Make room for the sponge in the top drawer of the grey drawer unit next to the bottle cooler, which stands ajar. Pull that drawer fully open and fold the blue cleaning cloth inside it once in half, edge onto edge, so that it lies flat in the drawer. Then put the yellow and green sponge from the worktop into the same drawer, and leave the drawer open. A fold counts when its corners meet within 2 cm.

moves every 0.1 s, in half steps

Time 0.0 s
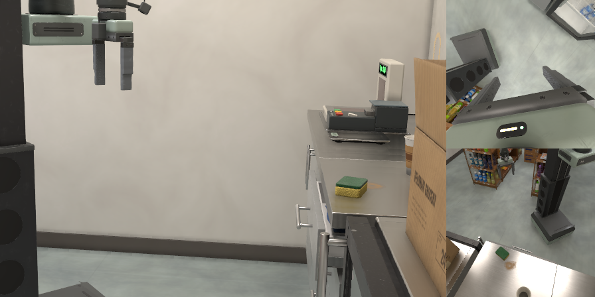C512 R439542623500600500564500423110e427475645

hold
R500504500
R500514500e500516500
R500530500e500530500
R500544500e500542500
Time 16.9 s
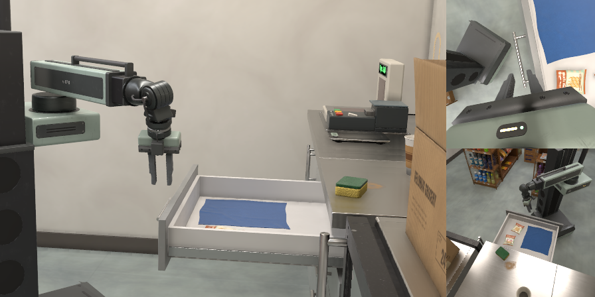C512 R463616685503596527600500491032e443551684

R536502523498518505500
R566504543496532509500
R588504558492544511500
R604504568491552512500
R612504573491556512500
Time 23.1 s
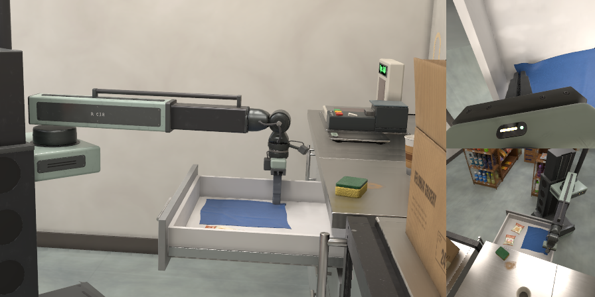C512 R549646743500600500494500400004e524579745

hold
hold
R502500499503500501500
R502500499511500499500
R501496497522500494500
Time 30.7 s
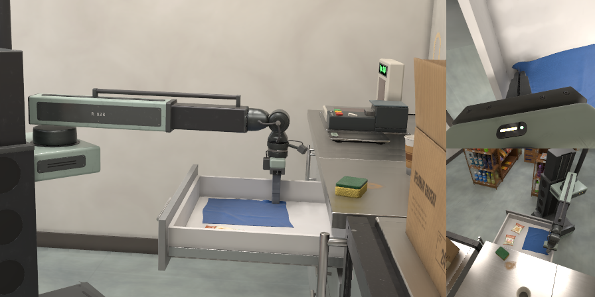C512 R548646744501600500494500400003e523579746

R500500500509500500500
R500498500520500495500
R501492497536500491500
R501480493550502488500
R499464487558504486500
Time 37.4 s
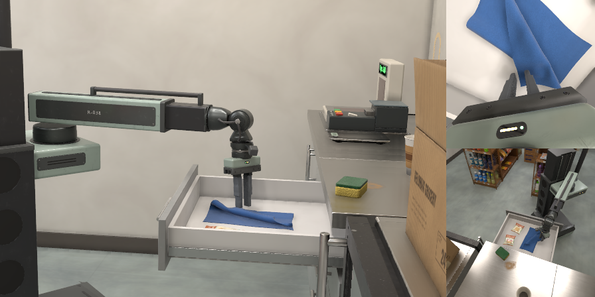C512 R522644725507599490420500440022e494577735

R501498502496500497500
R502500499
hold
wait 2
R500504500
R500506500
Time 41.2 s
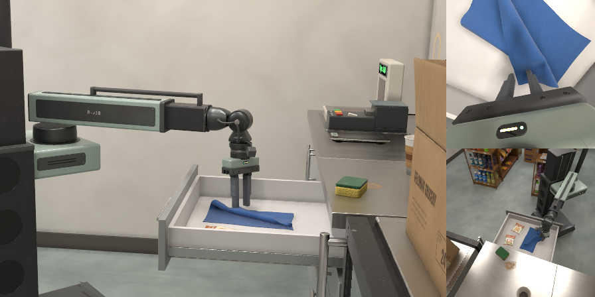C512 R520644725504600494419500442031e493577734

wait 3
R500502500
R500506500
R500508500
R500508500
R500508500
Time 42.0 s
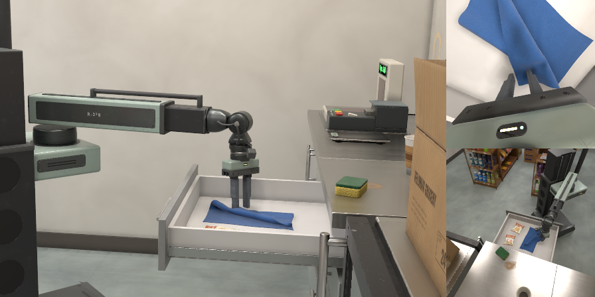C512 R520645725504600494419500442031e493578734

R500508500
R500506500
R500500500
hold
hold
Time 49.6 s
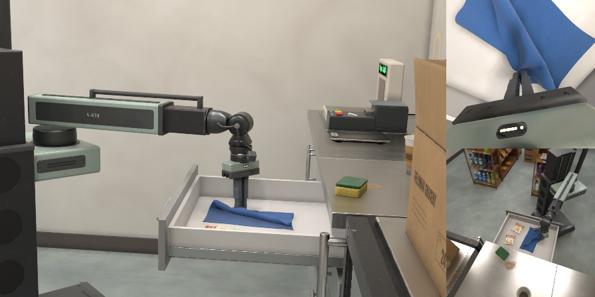C512 R520646725504600503419504442008e494579729

R498482497550494479500
R494466490555490471500
R488450484551486469500
R482446476541478468500
R477448467532472468500
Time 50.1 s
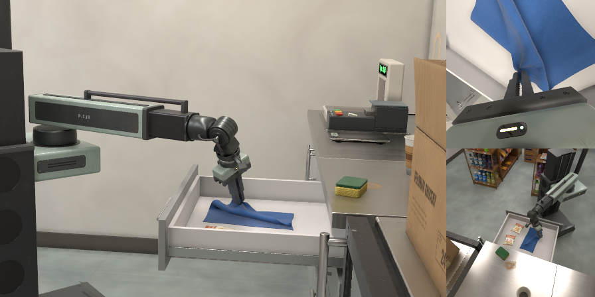C512 R518637722522587545431546444008e481579703

R473456460522470469500
R470466455511472471500
R465480453501472474500
R463492450494472478500
R464504449487474482500
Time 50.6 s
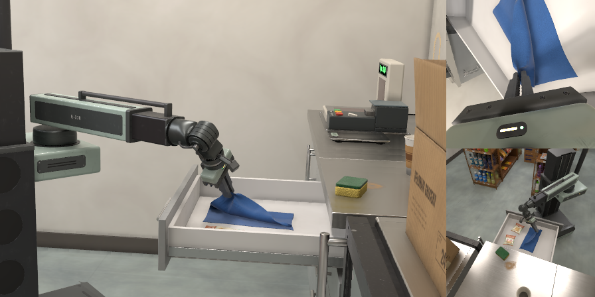C512 R510630710528576559462565435007e470579685

R465514451483474486500
R468524456476474490500
R472532458470478496500
R476542465463482504500
R480548472460486511500
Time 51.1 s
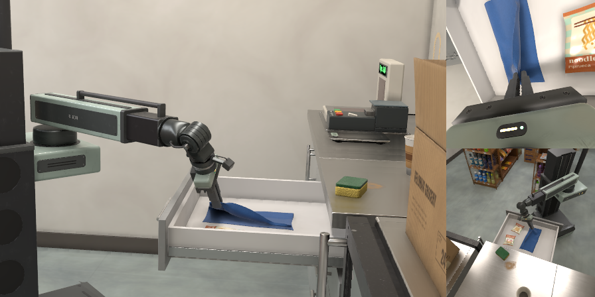C512 R502636699522586546481550416007e467579683

R487546482459490516500
R493536488461494517500
R496522493471498514500
R498512497482500508507
R499506498490500503500
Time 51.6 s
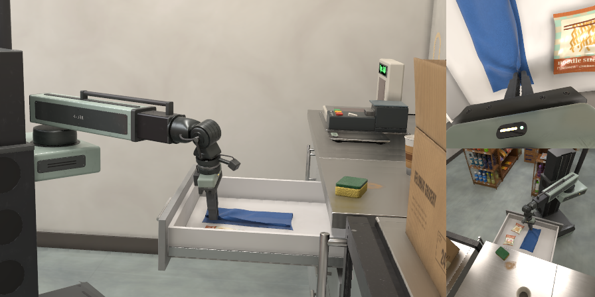C512 R500644695510597521482523404007e472579695

R500502500
hold
hold
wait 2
R499500498497502495500
R497500495492502491500
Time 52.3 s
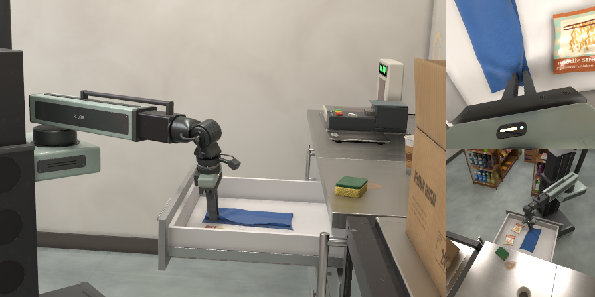C512 R500644695511598519482520404014e471579696

R493500492490502490500
R493500488488502491500
R495500482492502493500
R494500481
R494500481
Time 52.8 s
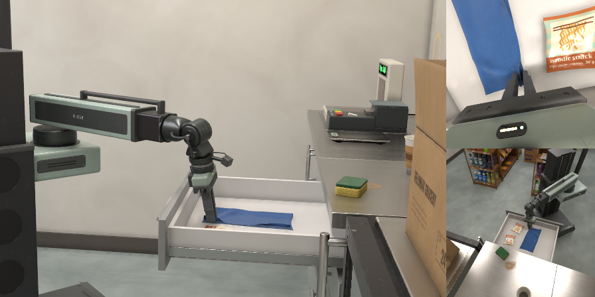C512 R498644692518598512482515403014e465579698

R496500484
R497500490
hold
hold
hold
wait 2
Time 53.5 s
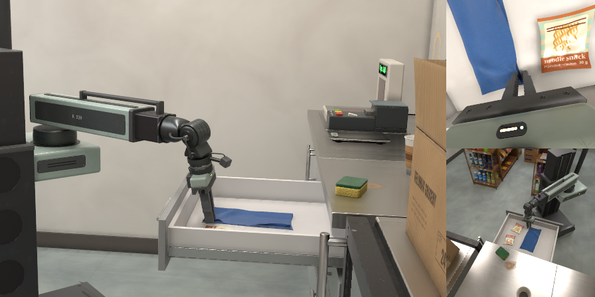C512 R497644690518598511482515403014e465579696

R503496501505502493500
R505490502513502486500
R518482504521502484500
R537478504529502486500
R569480509529500495500
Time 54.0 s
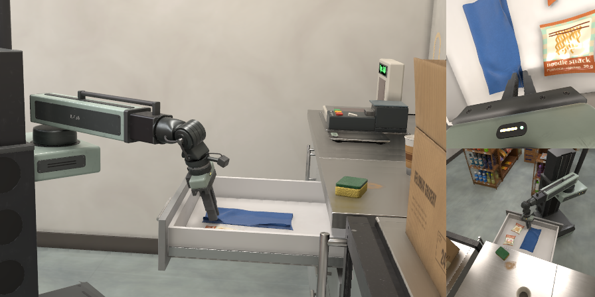C512 R501641691527593524482530406014e463579689

R597488510523496503500
R615496513513494511500
R617502512505494513500
R614506512499494514500
R610508507496494514500
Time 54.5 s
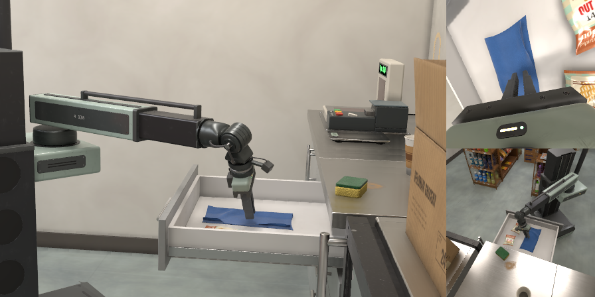C512 R529641694518592535483538409014e496579683

R592512501488496516500
R571516492481498515500
R552516487479498512500
R540512477482498508500
R530506472489500504500
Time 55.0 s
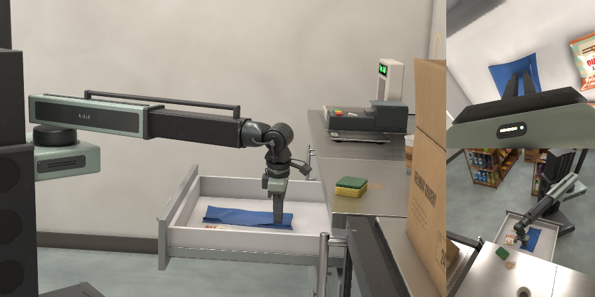C512 R547644691505597522482523404014e521579687

R522502469495500503500
R519502469
R517500470
R516498468501500497500
R513496470505502493500
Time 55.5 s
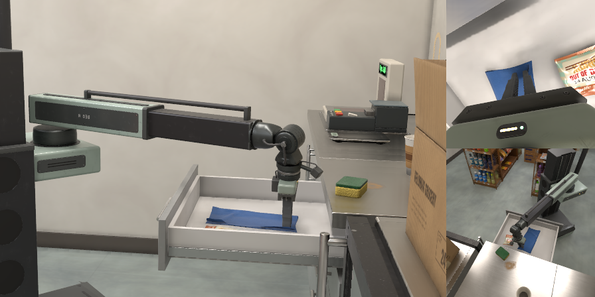C512 R552644683504598520482521404014e527579680

R509490475514504483500
R505482481519506473500
R502478487517508470500
R501478493510508474500
R501486497505506484500
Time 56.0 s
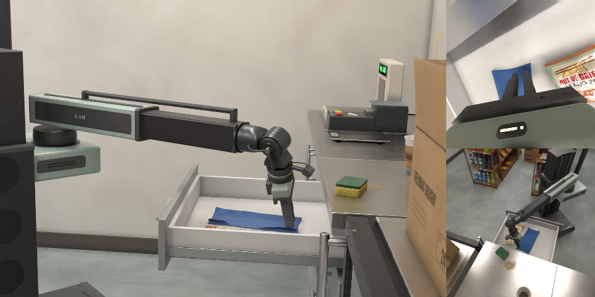C512 R554640679525592531483536408014e516579670

hold
hold
hold
R499500498
R499492498e497494499
R500478500e497480499
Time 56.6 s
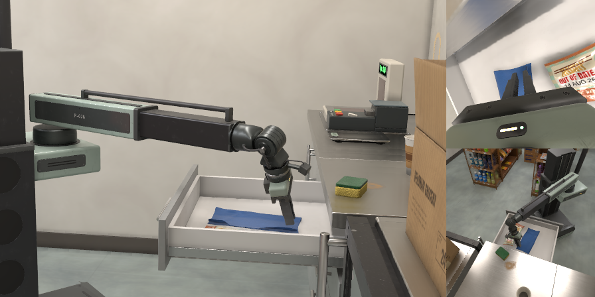C512 R554639679527591532483537409014e514578670

R500462500e497464499
R500448500e496456497
R500438500e492452493
R500440500e493454495
R500442500e496454497
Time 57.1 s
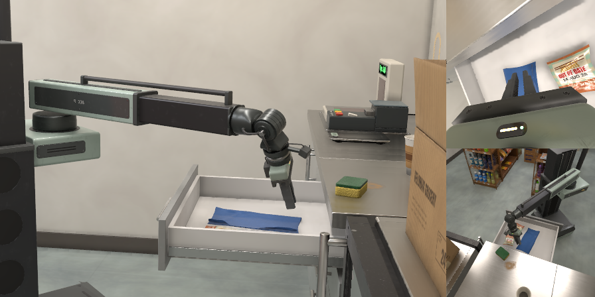C512 R554626679529590533483539409014e513567669

R501446502e498454501
R501446502e498454501
R500444500e497454499
R500448500e498454501
R500458500e503454505
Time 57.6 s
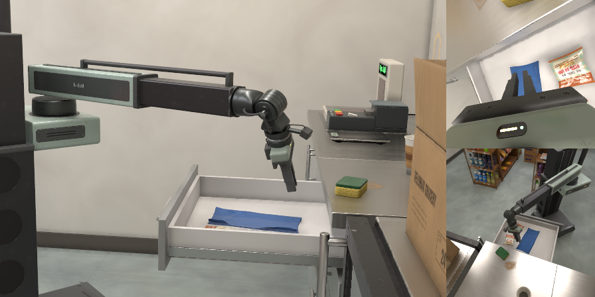C512 R554614679528590532483538409014e513555669

R501476502e503472505
R500492500
hold
hold
hold
R514500492494504494540
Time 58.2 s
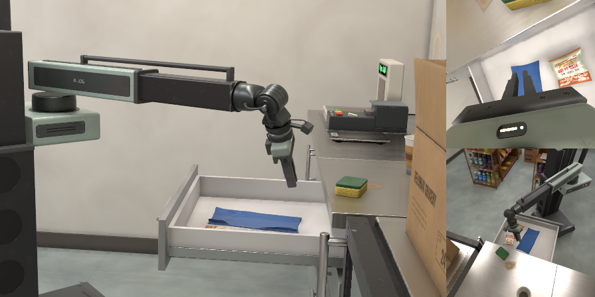C512 R554612679527591532483537409014e514551670

R531498482487510485540
R557492466474518474540
R576480448461526462540
R588464439454530459540
R587448438451532458540
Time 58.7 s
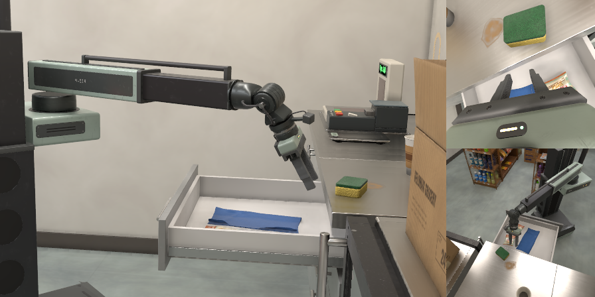C512 R569609669552586503474519405055e512551679

R576444444455530465540
R562448456465524474539
R542462469477516483500
R525476484485510490500
R512486493
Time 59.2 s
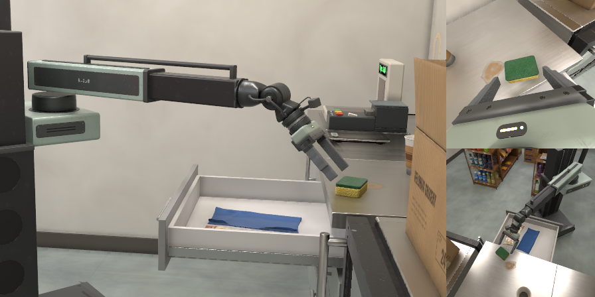C512 R583598659565570471459501409110e517551689

hold
R500498500
hold
R502500499
R508506493502502503500
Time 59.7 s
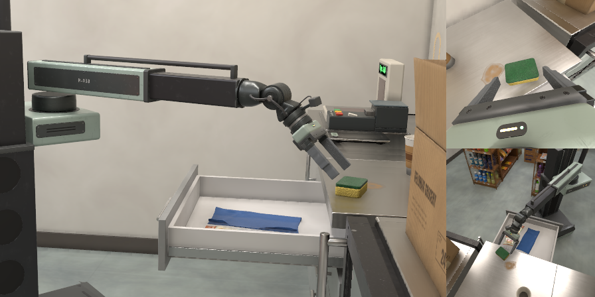C512 R584598658565570470458500409110e517551689

R516514488504502507500
R526526485508502514500
R529534486511502519500
R524536489510502522500
R517530493509500520460
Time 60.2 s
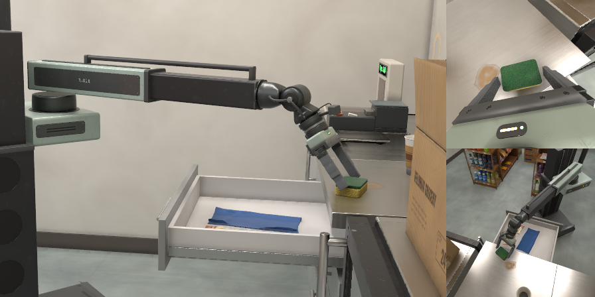C512 R590605655554580474456500410110e529551683

R507522496508500514460
R503512498505500509460
R500506500
hold
R500500500500500500490
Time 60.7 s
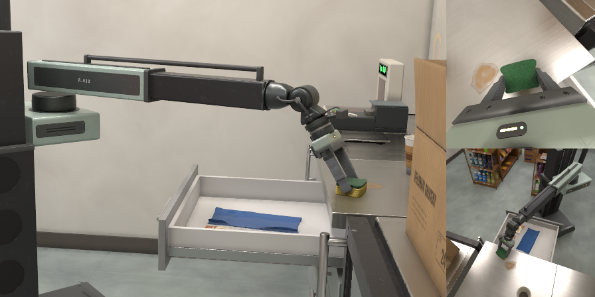C512 R590607655549584476456500410073e535551681

R500500500500500500494
hold
hold
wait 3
R500494504498508497500
R501486513492518491500
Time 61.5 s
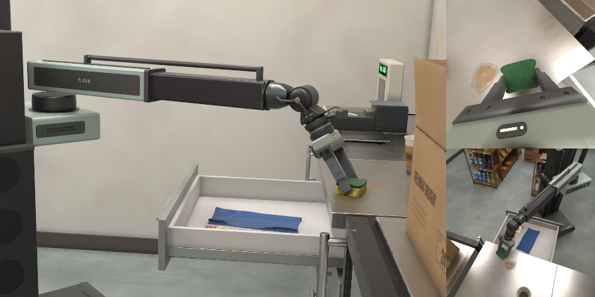C512 R590607655549583475455500411071e534551682

R495472532487534485500
R485462552484548479500
R473468579487554482500
R462480599493554488500
R451494613501552493500
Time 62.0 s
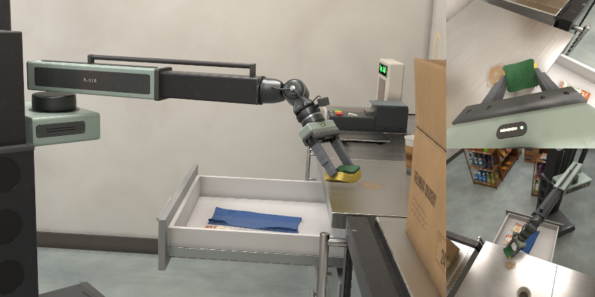C512 R585600671545573448424501435070e531551712

R446502615505548497500
R444508616506546499500
R445510618507544501500
R448514619510542501500
R450518620513542502500
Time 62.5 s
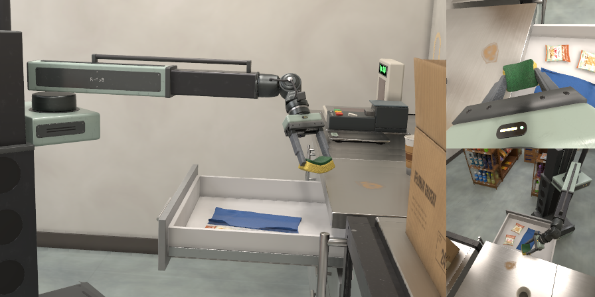C512 R571602701523575438405505471070e530551745

R450522620515542506500
R450524615516540507500
R455522603517538509500
R462520588514532508500
R473514561511522508500
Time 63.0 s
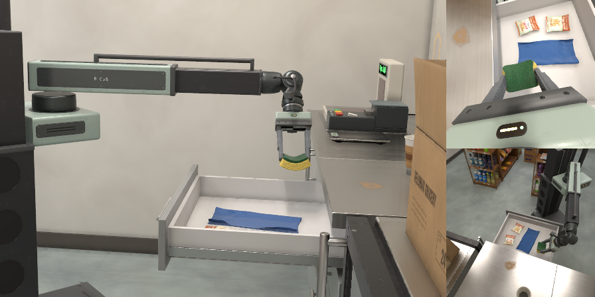C512 R559606728500582443400502504070e534551766

R483508535507512505500
R494506515
R498502505503502501500
hold
R500500500
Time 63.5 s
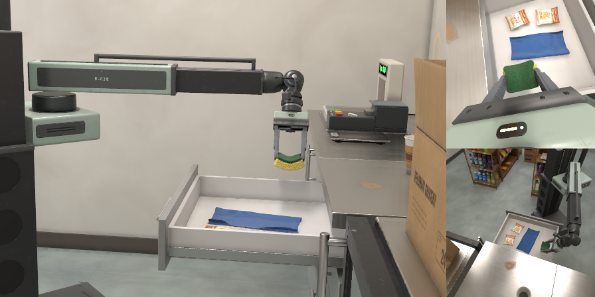C512 R556607733495584446400500510070e535551768

R500502500501500502500
R500508500e503508501
R500518500e501520502
R501534502e500534500
R500546500e499542498
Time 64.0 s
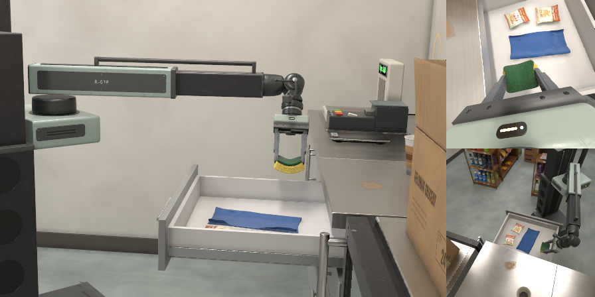C512 R556611733494584446401500510070e536555768

R500558500e499548494
R500560500e498548492
R500554500e498546497
R500554500e499546498
R500554500e499546498
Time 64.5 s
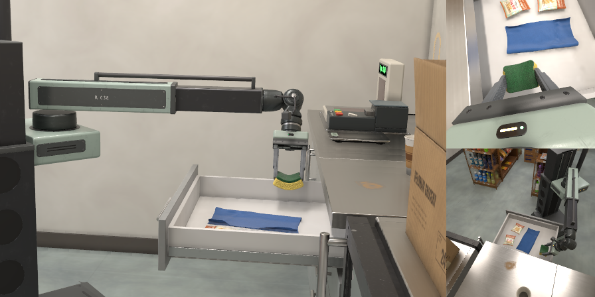C512 R556624733494585447400500510070e535567767

R500554500e499546498
R500552500e500546500
R500554500e500546500
R500552500e500546500
R500550500e498546501
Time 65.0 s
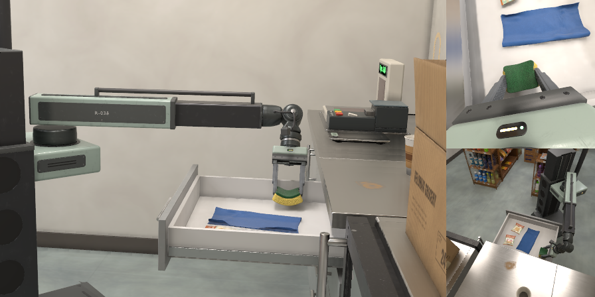C512 R557637733494585447400500510070e535580767

R500542500e499546507
R500528500e499532507
hold
hold
R500500500
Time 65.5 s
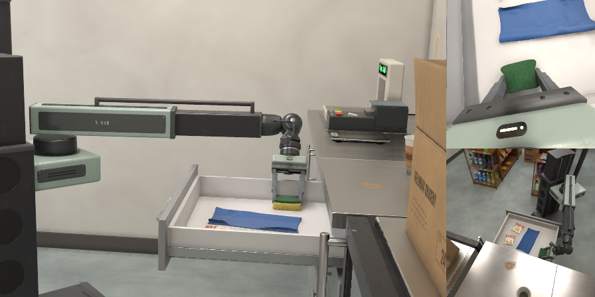C512 R556643733494584446400500510071e536586768

hold
hold
hold
hold
R500500500
hold
hold
hold
R500500500500500500535
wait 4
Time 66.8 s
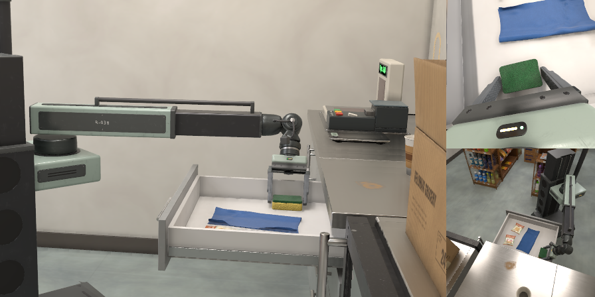C512 R556643733494584446400500510106e535586768

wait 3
R500498500
R500488500e500488500
R500474500e500474500
R500458500e501462502
R500446500e500456504
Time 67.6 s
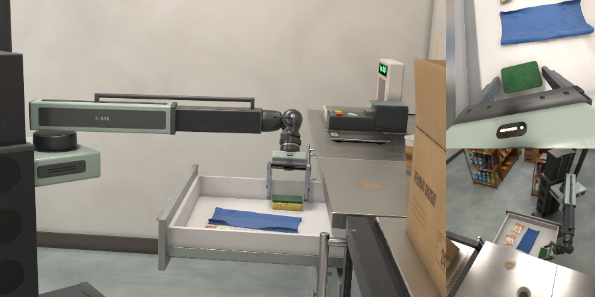C512 R556638733494584446400500510106e535582768

R500438500e502452508
R500442500e501454506
R500444500e501454502
R500446500e500454500
R500448500e500454500
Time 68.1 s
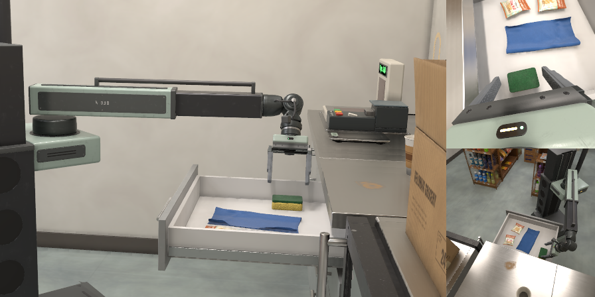C512 R556625733494583444400500510106e536569769

R500446500e500454500
R499446498e500454500
R500452500e501454497
R500464500e500458491
Re500478496
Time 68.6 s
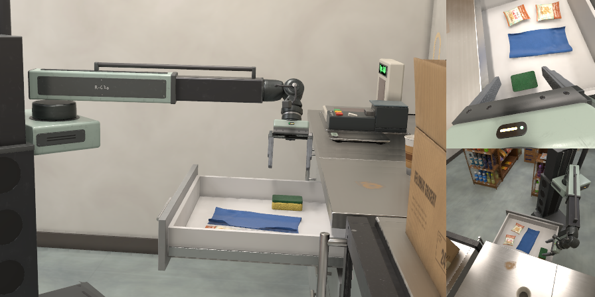C512 R556613733494584446401500510106e535557768

R500496500
hold
hold
hold
hold
